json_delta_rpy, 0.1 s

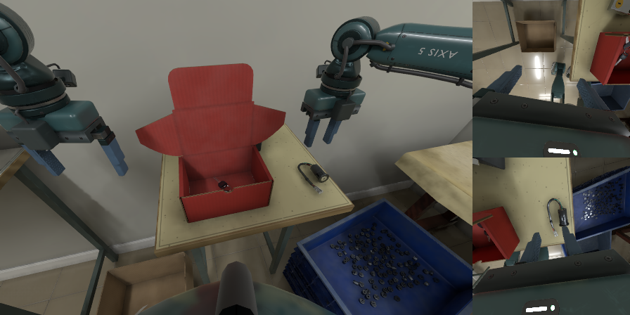R 485 -199 132, 0 1 -100, 26 -97 -1, 43. L 359 271 159, 0 0 -100, 0 -100 0, 110. Base. Head 0 41. Camera 113 0 400, 75 0 -66, 0 -100 0

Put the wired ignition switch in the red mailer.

{"right": {"position": {"x": 2.3, "y": -7.4, "z": -15.8}, "rotation": {"roll": -0.4, "pitch": 0.1, "yaw": 0.3}}}
